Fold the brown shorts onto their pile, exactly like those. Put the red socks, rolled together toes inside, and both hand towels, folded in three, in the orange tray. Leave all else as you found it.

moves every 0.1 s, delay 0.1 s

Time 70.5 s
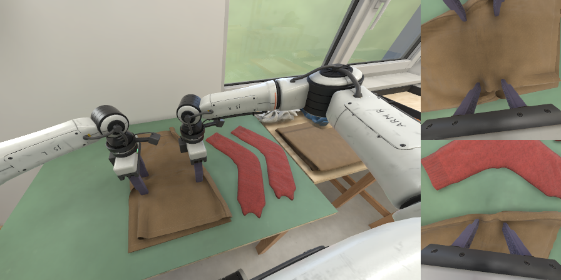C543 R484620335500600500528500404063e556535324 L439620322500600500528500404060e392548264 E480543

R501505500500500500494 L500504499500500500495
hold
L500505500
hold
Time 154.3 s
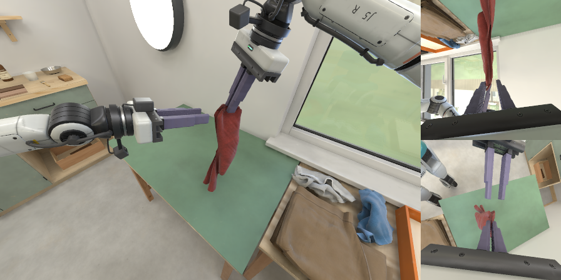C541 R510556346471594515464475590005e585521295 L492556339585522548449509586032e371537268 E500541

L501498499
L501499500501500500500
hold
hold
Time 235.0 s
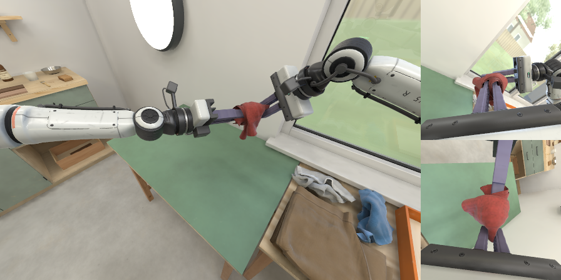C541 R532571361460577550475439575012e613539279 L522562350588517544540423450010e396533291 E500541

R502501501
R504501501501500500500
R505501502
R504501502
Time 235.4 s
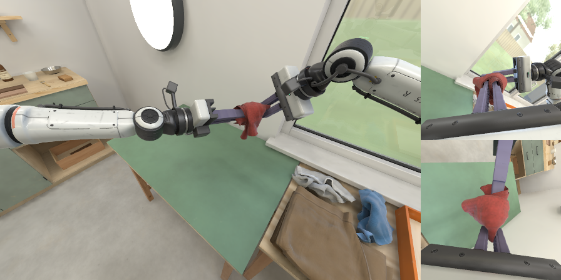C541 R534571362460577550475438574012e613539278 L522562350588517544540423450010e396533291 E500541

R504501503
R505501503
R505500503
R505500502
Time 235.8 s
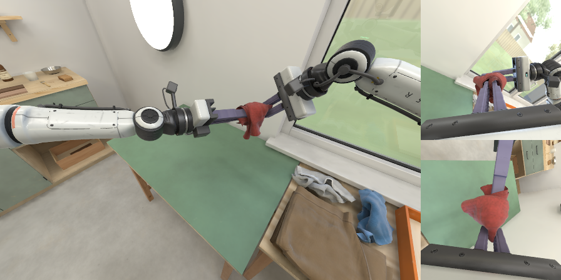C541 R535572363460577550475438574012e614539278 L522562350588517544540423450010e396533291 E500541

R505501502
R505501502
R505501503
R505501503
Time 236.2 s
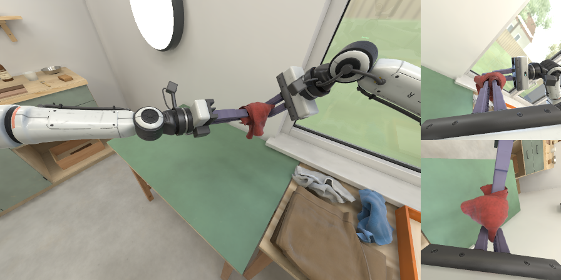C541 R538572364460576550475438574012e614540277 L522562350588517544540423450010e396533291 E500541

R505501502
R505500502
R505500503
R505501503
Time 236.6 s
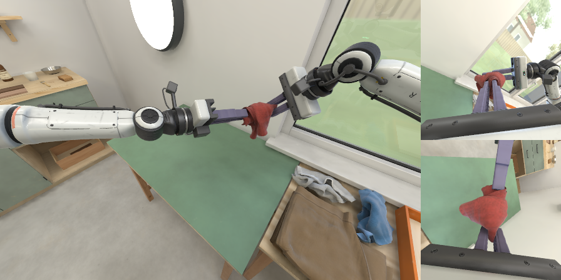C541 R540573365460576550475438574012e615540276 L522562350588517544540423450010e396533291 E500541

R505501502
R505501502
R505501502
R505501502
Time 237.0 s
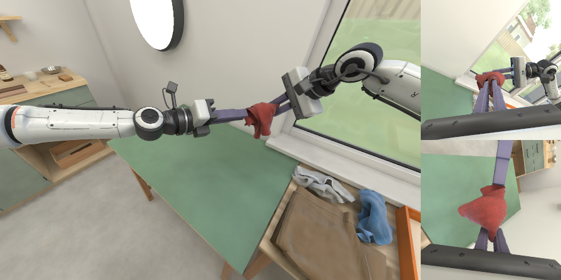C541 R542573366460576551475438574012e615540276 L522562350588517544540423450010e396533291 E500541

R504501503
R504501503
R504501502
R504501501
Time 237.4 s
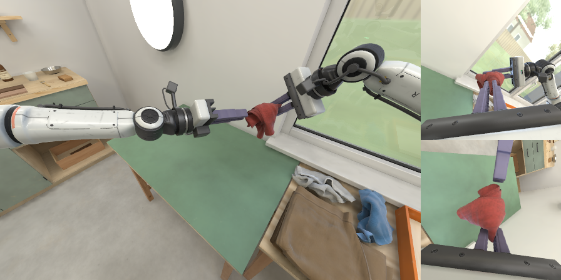C541 R544573367460576550475438574012e615541276 L522562350588517544540423450010e396533291 E500541

R503500501
R502500501
hold
hold
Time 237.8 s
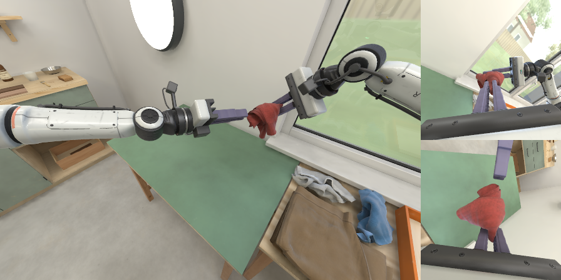C541 R545574368460576551475438574012e616541275 L522562350588517544540423450010e396533291 E500541

hold
hold
hold
hold
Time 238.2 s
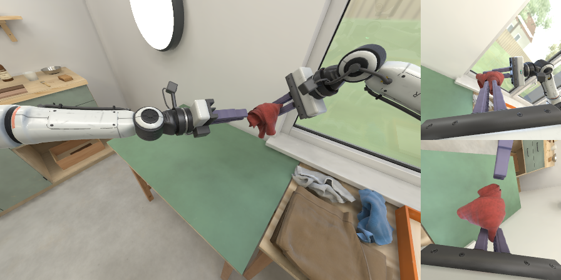C541 R545574368460576551475438574012e616541275 L522562350588517544540423450010e396533291 E500541

hold
hold
hold
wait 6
B499500498
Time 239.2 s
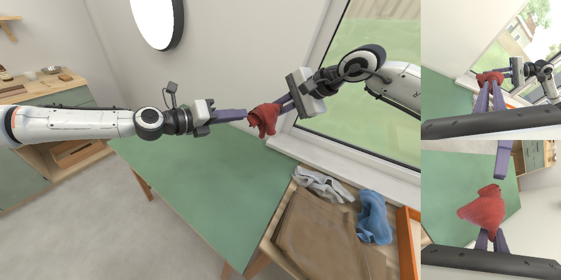C541 R545574368460576551475438574012e616541275 L522562350588517544540423450010e396533291 E500541

B499500490
B500500478
R502500500 L501500500 B500500465
L502500500 B500500454
